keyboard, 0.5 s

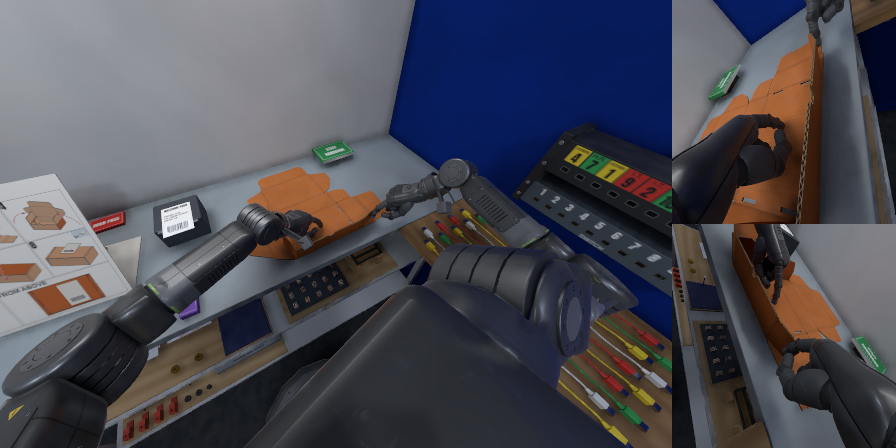R 182 517 456, -5 100 2, -94 -5 33, 0, tips 33 78 95, 29 109 122, 5 40 64, -10 37 59, -22 38 54. L -84 551 399, 5 100 6, -47 8 -88, 0, tips 33 -78 95, 29 -113 120, 6 -40 64, -10 -38 59, -22 -38 55. Base. Head -42 49. Camera 1404, 1 77 64, 100 -1 0

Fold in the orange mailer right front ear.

R> a55 r9 w15 k1 q7 l3 index 0 1 -1 L> index 0 2 0
